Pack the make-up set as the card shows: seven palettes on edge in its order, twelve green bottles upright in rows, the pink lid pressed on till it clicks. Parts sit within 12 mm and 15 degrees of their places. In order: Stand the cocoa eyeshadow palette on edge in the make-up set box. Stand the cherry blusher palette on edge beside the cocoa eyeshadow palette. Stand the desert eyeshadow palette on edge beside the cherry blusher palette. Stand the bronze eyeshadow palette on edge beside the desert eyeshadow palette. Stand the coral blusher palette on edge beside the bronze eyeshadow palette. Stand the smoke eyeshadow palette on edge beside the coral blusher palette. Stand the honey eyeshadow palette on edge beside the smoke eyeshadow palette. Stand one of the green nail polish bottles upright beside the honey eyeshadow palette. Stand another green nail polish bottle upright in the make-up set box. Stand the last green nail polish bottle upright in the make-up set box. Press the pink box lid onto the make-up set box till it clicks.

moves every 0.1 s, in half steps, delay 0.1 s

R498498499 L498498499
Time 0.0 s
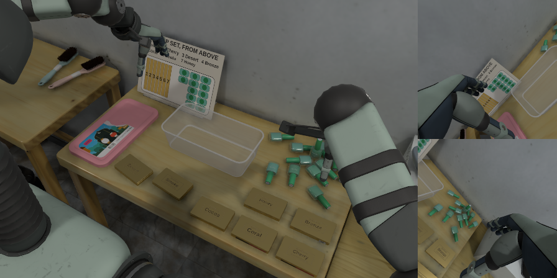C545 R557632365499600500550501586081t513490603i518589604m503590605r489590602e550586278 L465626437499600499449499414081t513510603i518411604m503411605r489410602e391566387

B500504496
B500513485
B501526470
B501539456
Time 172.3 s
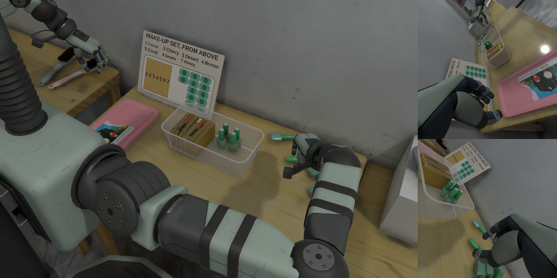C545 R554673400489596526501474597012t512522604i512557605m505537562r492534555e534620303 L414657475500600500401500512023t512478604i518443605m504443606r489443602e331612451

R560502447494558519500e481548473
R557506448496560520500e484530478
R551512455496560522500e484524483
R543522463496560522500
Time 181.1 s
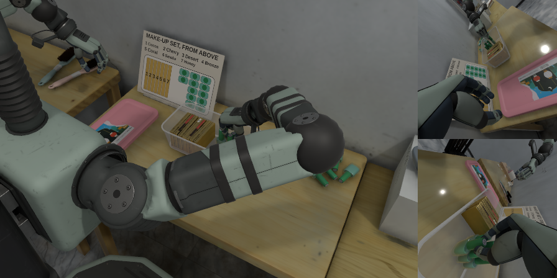C545 R512679427500599517415491552004t513527604i513549606m506537555r492535549e538601346 L414657475500600500401500512023t512478604i518443605m504443606r489443602e331612451

R498512499
R499506498
hold
hold
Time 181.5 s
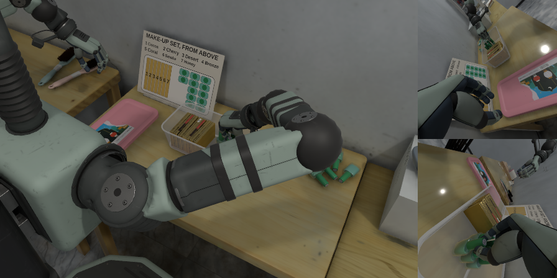C545 R512682428500599517415491552004t513527604i513549606m506537555r492535549e538602347 L414657475500600500401500512023t512478604i518443605m504443606r489443602e331612451

Rt502506499
Rt501505499i500495498
Rt500502500i500498500
Rt499500500i500501500
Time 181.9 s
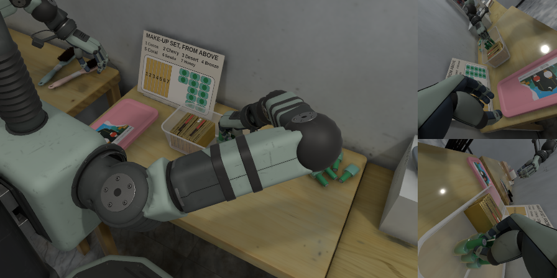C545 R512682428500599517415491552004t514526604i513549605m506537555r492535549e538602347 L414657475500600500401500512023t512478604i518443605m504443606r489443602e331612451

Rt499499500
Ri500501500
Rt500499500i500501500
Rt500497500i500503500
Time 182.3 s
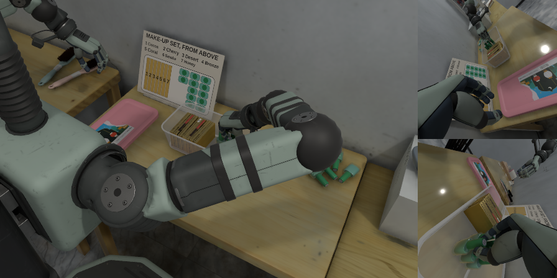C545 R512682428500599517415491552007t513525605i513551606m506537555r492535549e538602347 L414657475500600500401500512023t512478604i518443605m504443606r489443602e331612451

Rt500495500i500506500m500500502r500499502
Rt500496500r500499504
Rt500499500m500498504r500499505
Rm500498504r500500504
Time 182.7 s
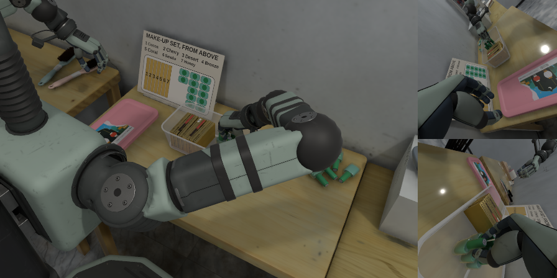C545 R512682428500599517415491552013t513521605i513556606m506537556r492534550e538602347 L414657475500600500401500512023t512478604i518443605m504443606r489443602e331612451

Rr500500503
R501496498m500500502
R501478498
R502458499m500501501
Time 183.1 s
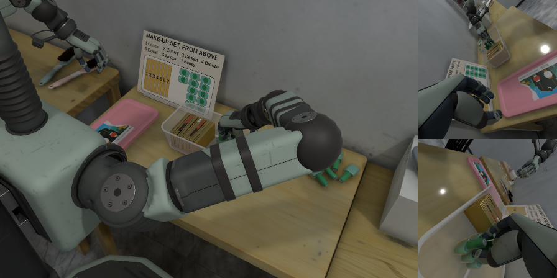C545 R512682428500599517415491552012t513521605i513557606m506535560r492534555e538602347 L414657475500600500401500512023t512478604i518443605m504443606r489443602e331612451

R511450503m500501501e497486491
R526452510500504500500
R554472521499520502500m500501501
R577492529501536502500m500501501
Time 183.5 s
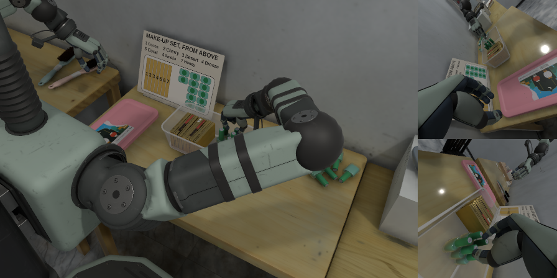C545 R515672429500598517416491553013t513521605i513557606m506536561r492534555e537599345 L413657475500600500401500512023t512478604i518443605m504443606r489443602e331612451

R588504533501544502500
R588504533501544504500
R588504535503544503500
R588504535501546502500
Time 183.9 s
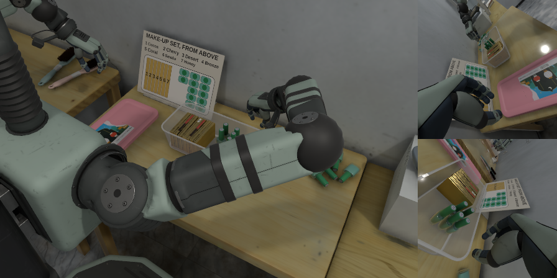C545 R533672437503599517435489576013t513521605i513557606m506537562r492534555e538601346 L414657475500600500401500512023t512478604i518443605m504443606r489443602e331612451

R588504535501546502500
R584506534501546502500
R567524527501544502500
R547544518502544501500
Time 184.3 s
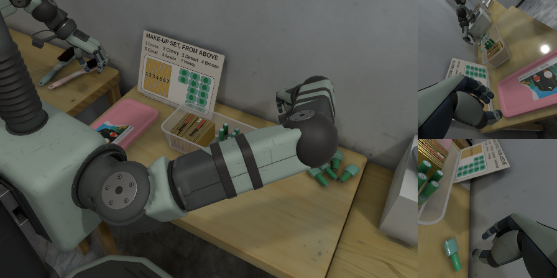C545 R553674445506599516465487593013t513521605i513557606m506537562r492534555e538605352 L414657475500600500401500512023t512478604i518443605m504443606r489443602e331612451

R524558509502546501500e507540511
R508558502503542503500
R499538496502526501500
R499512498
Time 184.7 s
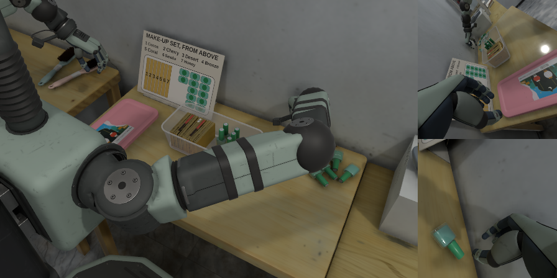C545 R559685448509599514498486599013t513521605i513557606m506537562r492534555e540612354 L414657475500600500401500512023t512478604i518443605m504443606r489443602e331612451

hold
R499500498500500500500
R499502498
R498514493
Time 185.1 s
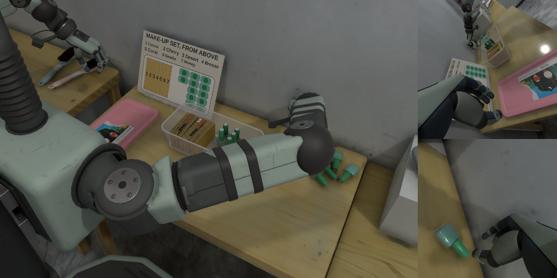C545 R559687448510599514502486599013t513521605i513557606m506537562r492534555e540613354 L414657475500600500401500512023t512478604i518443605m504443606r489443602e331612451

R498528491
R499534489499498502500
R500530492
R499528496
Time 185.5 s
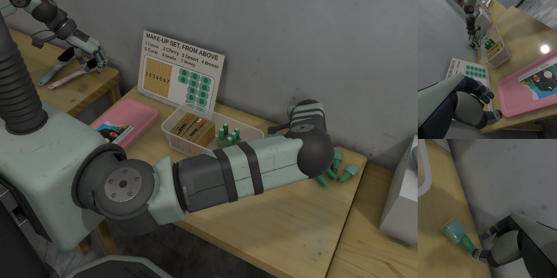C545 R559692446509599513501486599013t513521605i513557606m506537562r492534555e540615354 L414657475500600500401500512023t512478604i518443605m504443606r489443602e331612451

R499522498
R499514498
hold
hold
